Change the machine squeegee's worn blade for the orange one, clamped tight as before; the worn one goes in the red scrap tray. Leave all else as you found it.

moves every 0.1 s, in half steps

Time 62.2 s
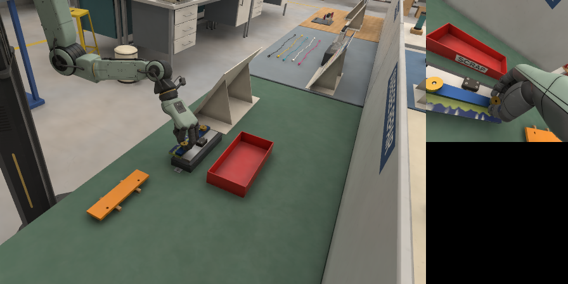C536 R492662472499600500575500433019t521536649i531574650m508575650r486551568e385610512

R501500498501446498500
R501500498501446498500
R501498498501446498500
R501500498501448498500
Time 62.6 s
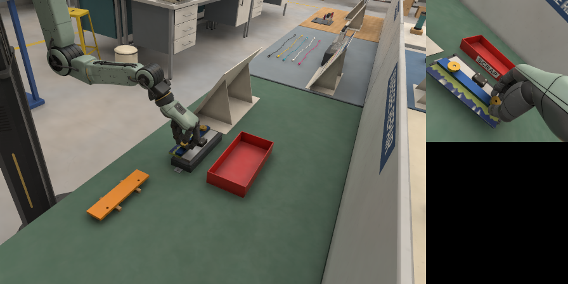C536 R492662472499600500595500470019t520536649i531574650m508575650r486552568e383610511

R501500498501448498500
R501498498503446499500
R501500498502444501500
R501500498500440500500
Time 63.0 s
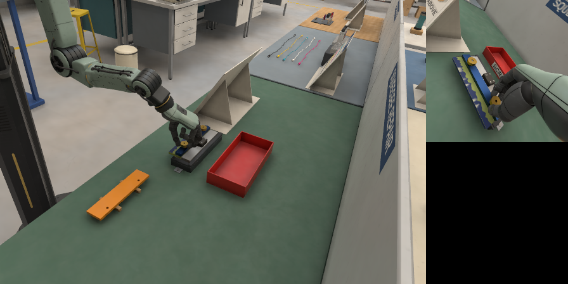C536 R491662472500600499599500512019t520536649i531574650m508575650r486552568e387609508

R501500498502436501500
R503500499502434501500
R503500499502428501500
R503500499502422501500
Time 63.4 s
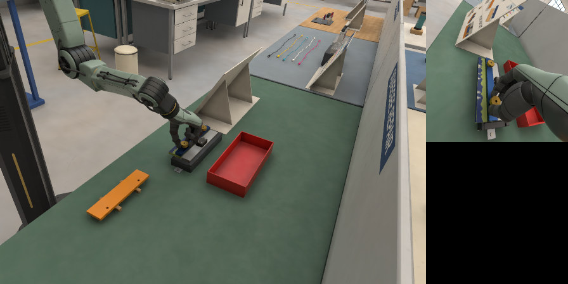C536 R491662472500600499584501555020t520536649i531574650m508575650r486552568e398606499

R503500499502416501500
R503500499502412501500
R503500499502410501500
R502498501501410503500
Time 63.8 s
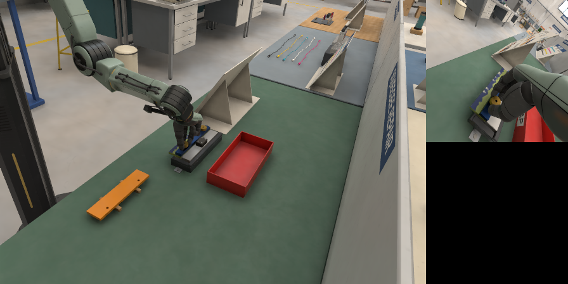C536 R492662471501600499532500595019t520536649i531574650m508575650r486552568e415597488

R502498501501418503500
R502496501501444503500
R502494501501468503500
R502492501501480503500
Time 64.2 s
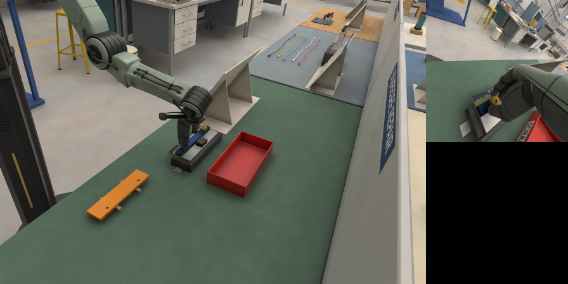C536 R492661471500600500485500599020t520536649i531574650m508575650r486552568e427589484

R500492500500486500500
R502494501500492500500
hold
hold
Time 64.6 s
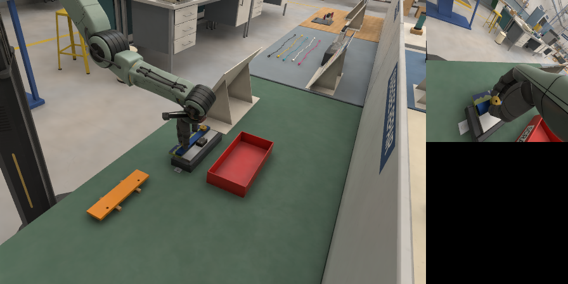C536 R492660471500600500480500598020t519536649i531574650m508576650r486552568e430587484

R499496502500502500500
R499484502500514500500
R499472497500530500500
R492466480500548500500
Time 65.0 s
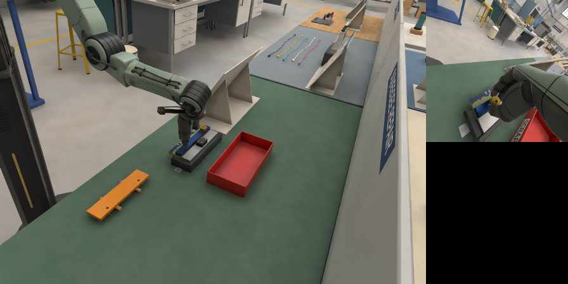C536 R492656471500600500496500600020t519536649i531574650m508576650r486552568e426590484

R483468463500566500500
R472478439500580500500
R464492422500586500500
R464508422501588498500
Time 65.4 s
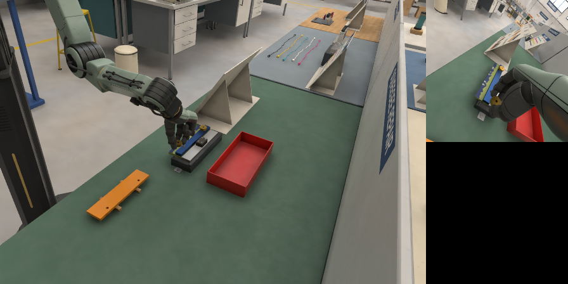C536 R486652459500600500548501588020t519536649i531574650m508576650r486552568e411598484

R470522430500588500500
R477540447500588500500
R483556463498588499500
R488568479498582499500
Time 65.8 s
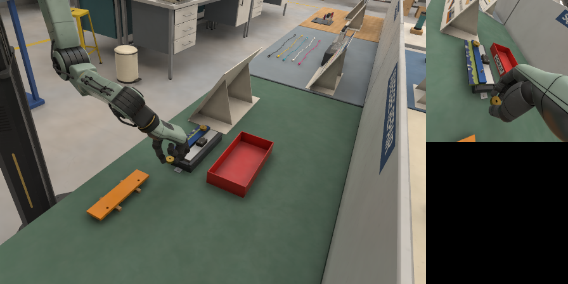C536 R481662446499600501595500531020t519536649i531574650m508576650r486552568e396605492

R495570488498574499500
R497562496496560500500
R498550499496544500500
R500532500496528498500
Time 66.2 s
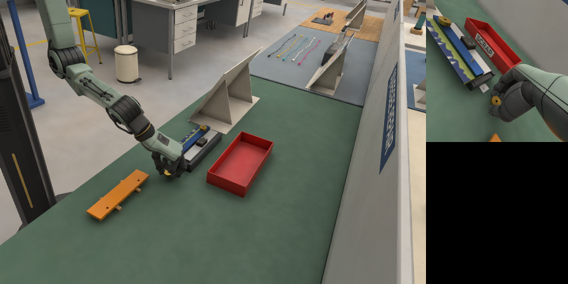C536 R480674445499600501600501492020t519536649i531574650m508576650r486552568e388608501

R500518500498516499500
hold
Rt502511498i499495499
R499500502498500499500
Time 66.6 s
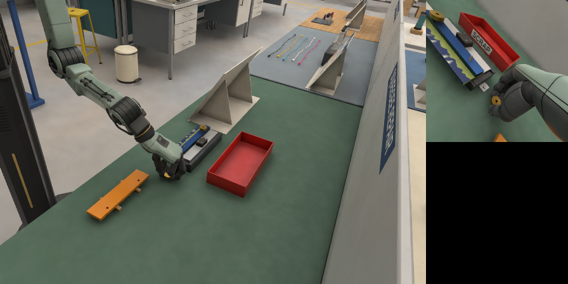C536 R480676445500600500599500485020t519536649i531574650m508576650r486552568e387608502

hold
hold
Rt500508498i499496499m500495499
Rt500503499i500499499m500498499
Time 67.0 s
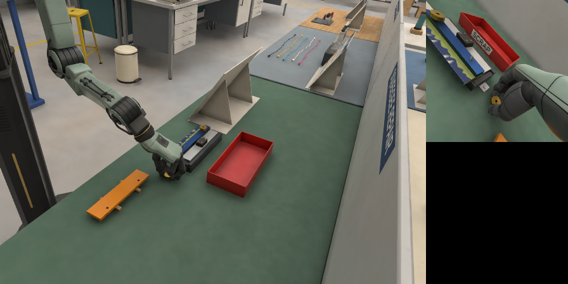C536 R480676445500600500599500485020t520536649i531574650m508576650r486552568e387608503

R500498500t500499500i500501500m500501500
R500494500
R500480500500506500500t500499500i500501500m500501500
R500464500500510500500i500501500m500501500
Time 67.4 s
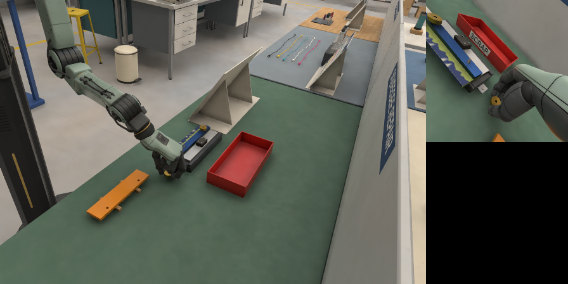C536 R481674445500600500599500483023t520534649i531575650m508577650r486552568e386609503

R498446504496514489500t500497500i500503500m500503500
R498430508494520475500t500494500i500507500m500506500r500499503
R500426518492524467500t500493500i500508500m500507500r500498507
R506428529492526462500m500504500r500497508
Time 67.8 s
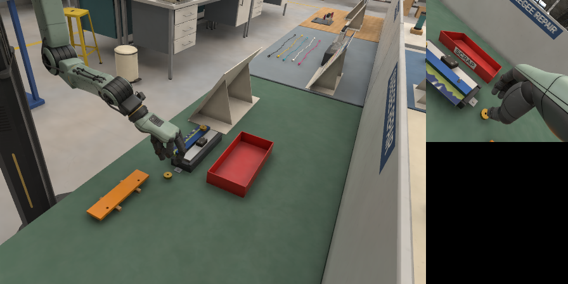C536 R482657447519598493592479467036t520528649i531583650m508584650r487550572e378610511

R513440546493526459500t500498500r500498508
R520456559495526460500r500499505
R522472560497522465500r500500503
R521486553498514472500r500500502
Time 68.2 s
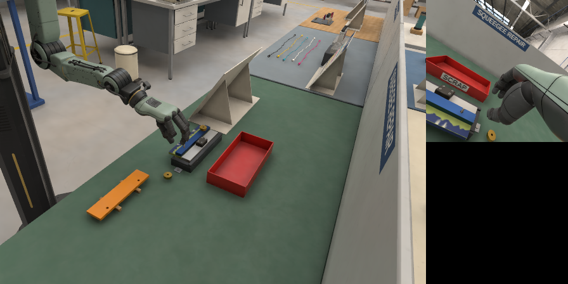C536 R487648459543589485576455453038t520527649i531584650m508584650r487548579e364610521

R519496547501510480500
R519500543503510486500
R520500541503510488500
R520500541504508493500
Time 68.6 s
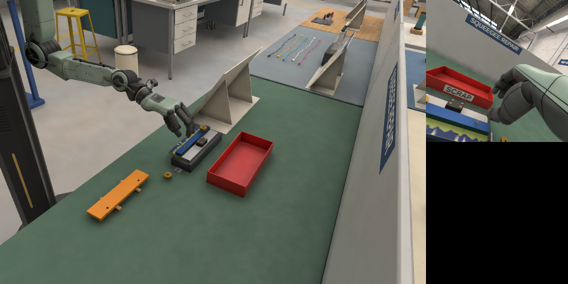C536 R491647468551584482567448447038t520527649i531584650m508584650r487548580e359609521

R522500546506508496500
R528500556511512501500
R534500563513516506500
R537500565515518514500
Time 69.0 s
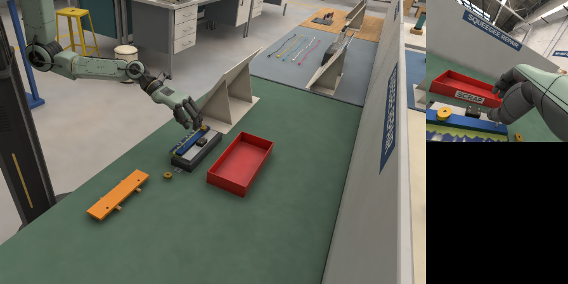C536 R497647479548586483563453438038t520527649i531584650m508584650r487548580e362610517

R538502563518516522500
R536508562519516529500
R535512560519518534500
R536516558519518538500
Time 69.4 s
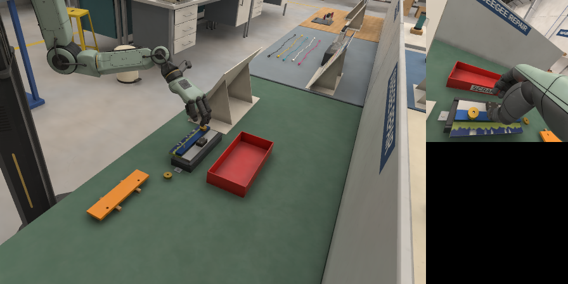C536 R505650495525596491559478422038t520527649i531584650m508584650r487548580e380610516

R533532550520520541500
R528550538518522540500
R517550520513518529500
R505540504505512512500
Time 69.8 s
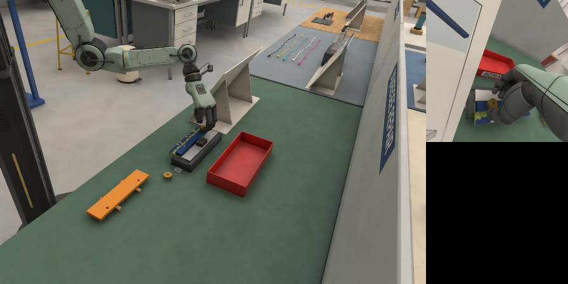C536 R509659502501600500550499414038t520527649i531584650m508584650r487548580e403606518

R498524499
R497506501
hold
hold
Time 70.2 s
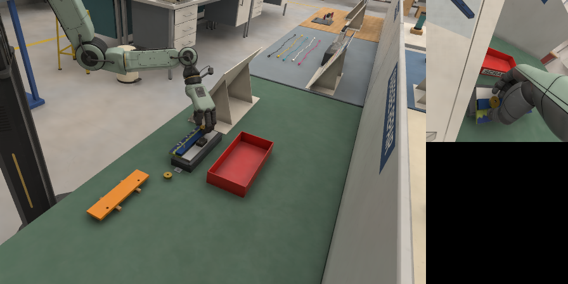C536 R508662502500600500548500412038t520527649i531584650m508584650r487548580e404605519

hold
hold
Rt500505500i500496500m500496500
R498500499500498500500t500507500i500494500m500494500
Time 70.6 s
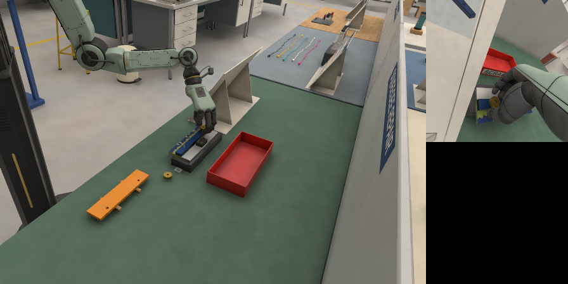C536 R508662502500600500549500413034t520529649i531583650m508582650r487548580e404605519

Rt500507500i500494500m500494500
R502500501500498500500t500507499i500494499m500494499
R502500501500498500500t500506499i500494499m500494499
R500500500500498500500t500501500i500495500m500494500
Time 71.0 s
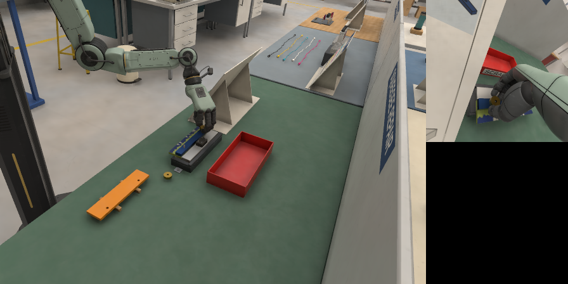C536 R508662503500600500550500413022t519535649i531575650m508576650r487548580e404605518

R501498498500494500500i500499501m501500500
R500500500500490500500t500505499i499500500m500499499r500500499
R500500500500480500500t501510497i499499499m500498498r500500497
R500500500500468500500t501513496i499497498m500495498r500500496
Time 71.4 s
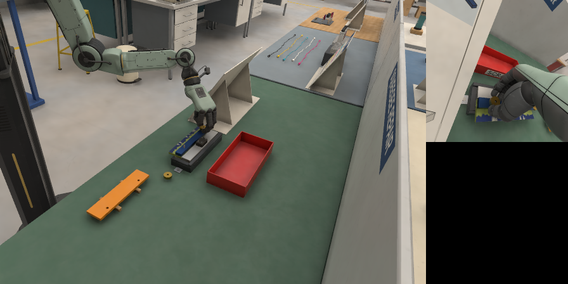C536 R508662503499600500560500420021t520535649i530575650m508576650r487548578e402606518

R500500500500454500500
R501498498501444498500i500496499m500494498r500500496
R501498498501442498500t499510498
R500498500501444498500r500500497
